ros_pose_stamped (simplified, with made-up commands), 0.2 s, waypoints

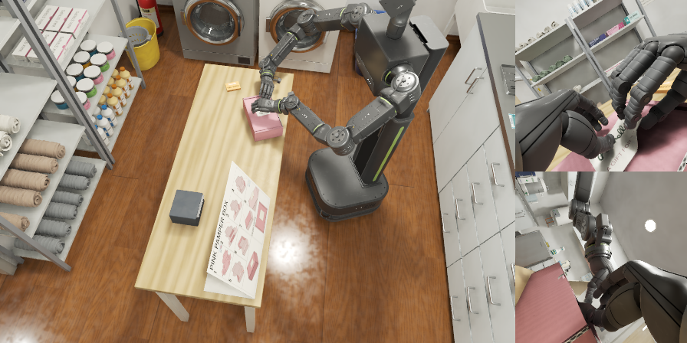R 524 -117 89, 47 72 -51, -13 63 77, 17, tips 14 24 104, 18 53 105, 3 53 105, -11 54 102, -24 55 92. L 567 -84 80, 33 -38 -86, -82 33 -46, 15, tips 15 -28 103, 17 -56 106, 3 -55 105, -11 -56 103, -23 -58 92. Base. Camera 862 1051 1448, -13 -50 -86, -97 24 1
right_pose: {position: {x: 0.5239, y: -0.1171, z: 0.0885}, orientation: {x: 0.049, y: 0.867, z: 0.428, w: 0.250}}
right_gripper: {position: 0.0166}
right_thumb: {thumb_x: 0.0137, thumb_y: 0.0235, thumb_z: 0.1044}
right_index: {index_x: 0.0177, index_y: 0.0526, index_z: 0.1054}
right_middle: {middle_x: 0.0034, middle_y: 0.0529, middle_z: 0.1053}
right_ring: {ring_x: -0.0105, ring_y: 0.0535, ring_z: 0.1022}
right_little: {little_x: -0.0236, little_y: 0.0555, little_z: 0.0922}
left_pose: {position: {x: 0.5670, y: -0.0842, z: 0.0799}, orientation: {x: -0.517, y: 0.815, z: -0.258, w: 0.039}}
left_gripper: {position: 0.0152}
left_thumb: {thumb_x: 0.0148, thumb_y: -0.0277, thumb_z: 0.1032}
left_index: {index_x: 0.0174, index_y: -0.0555, index_z: 0.1055}
left_middle: {middle_x: 0.0031, middle_y: -0.0554, middle_z: 0.1051}
left_ring: {ring_x: -0.0106, ring_y: -0.0564, ring_z: 0.1025}
left_little: {little_x: -0.0234, little_y: -0.0579, little_z: 0.0920}
base: {forward: 0.0000, left: 0.0000, turn_left: 0.000}

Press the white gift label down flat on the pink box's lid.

right_pose: {position: {x: 0.5223, y: -0.1235, z: 0.0888}, orientation: {x: 0.050, y: 0.868, z: 0.427, w: 0.250}}
right_gripper: {position: 0.0153}
right_thumb: {thumb_x: 0.0127, thumb_y: 0.0249, thumb_z: 0.1038}
right_index: {index_x: 0.0174, index_y: 0.0524, index_z: 0.1053}
right_middle: {middle_x: 0.0033, middle_y: 0.0529, middle_z: 0.1053}
right_ring: {ring_x: -0.0105, ring_y: 0.0539, ring_z: 0.1025}
right_little: {little_x: -0.0235, little_y: 0.0561, little_z: 0.0922}
left_pose: {position: {x: 0.5669, y: -0.0845, z: 0.0732}, orientation: {x: -0.518, y: 0.815, z: -0.257, w: 0.039}}
left_gripper: {position: 0.0354}
left_thumb: {thumb_x: 0.0102, thumb_y: -0.0072, thumb_z: 0.1052}
left_index: {index_x: 0.0173, index_y: -0.0553, index_z: 0.1058}
left_middle: {middle_x: 0.0032, middle_y: -0.0560, middle_z: 0.1058}
left_little: {little_x: -0.0233, little_y: -0.0578, little_z: 0.0919}
base: {forward: -0.0001, left: 0.0000, turn_left: 0.000}
